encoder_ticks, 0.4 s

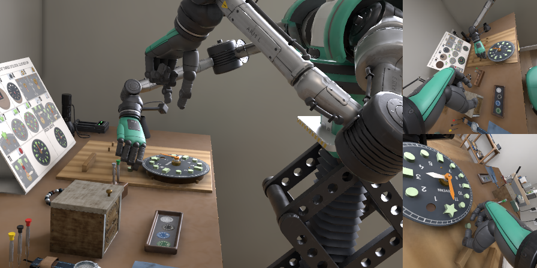R joints 69 34 -87 67 115 -60 -99, 514 -102 796, 17 8 -98, -39 92 0, 12, tips 17 28 106, 18 66 108, 6 44 74, -10 40 66, -21 39 59. L joints 26 58 -2 125 87 -89 -15, 401 230 1062, 0 0 -100, -57 82 0, 17, tips 15 -24 124, 15 -69 126, 7 -43 74, -10 -40 66, -21 -39 60. Torso joints 291. Base. Camera 386 1011 1206, -5 -97 -26, -99 3 10
2829,2436,1063,2812,3353,1368,925,12,17,28,106,18,66,108,6,44,74,-10,40,66,-21,39,59,2347,2710,2026,3467,3034,1039,1879,17,15,-24,124,15,-69,126,7,-43,74,-10,-40,66,-21,-39,60,291,0,0,2048

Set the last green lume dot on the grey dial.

2821,2431,1065,2801,3352,1370,916,12,17,28,106,18,67,108,6,44,74,-10,40,65,-21,39,59,2348,2710,2026,3467,3034,1038,1880,18,15,-24,124,15,-69,126,7,-43,74,-10,-40,66,-21,-39,60,291,0,0,2048
